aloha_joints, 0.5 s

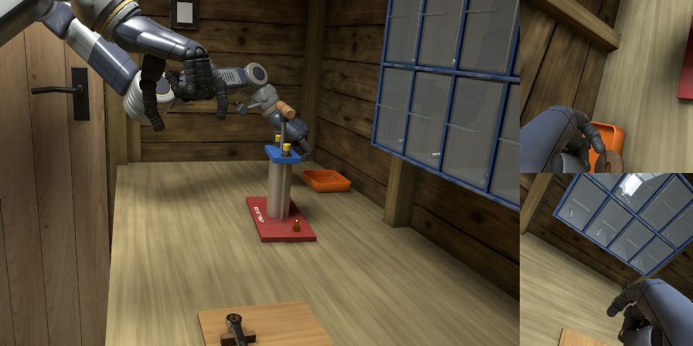R joints 37 54 -58 112 32 -87 29, 528 -114 273, 21 5 -98, 94 26 22, 47, tips 15 4 123, 15 89 124, 6 44 74, -10 40 66, -21 39 59. L joints 5 53 62 63 -12 -69 -83, 590 483 78, 7 28 -96, -96 27 0, 18, tips 16 -23 107, 17 -69 108, 6 -45 63, -10 -43 56, -22 -41 51. Torso joints 622. Base. Camera 750 -698 377, -20 94 -27, 97 22 5
[0.086, 0.917, 1.079, 1.092, -0.209, -1.199, -1.457, 0.19, 0.016, -0.023, 0.107, 0.017, -0.069, 0.108, 0.006, -0.045, 0.063, -0.010, -0.043, 0.056, -0.022, -0.041, 0.051, 0.639, 0.945, -1.005, 1.957, 0.560, -1.513, 0.510, 0.49, 0.015, 0.004, 0.123, 0.015, 0.089, 0.124, 0.006, 0.044, 0.074, -0.010, 0.040, 0.066, -0.021, 0.039, 0.059, 0.622, 0.000, 0.000, 0.000]

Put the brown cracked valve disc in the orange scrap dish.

[0.204, 0.929, 0.956, 0.799, -0.121, -0.812, -1.724, 0.03, 0.015, -0.027, 0.105, 0.018, -0.063, 0.106, 0.006, -0.045, 0.063, -0.010, -0.043, 0.056, -0.021, -0.040, 0.052, 0.638, 0.945, -1.005, 1.957, 0.560, -1.514, 0.510, 0.49, 0.015, 0.004, 0.123, 0.015, 0.089, 0.124, 0.006, 0.044, 0.074, -0.010, 0.040, 0.066, -0.021, 0.040, 0.059, 0.622, 0.000, 0.000, 0.000]
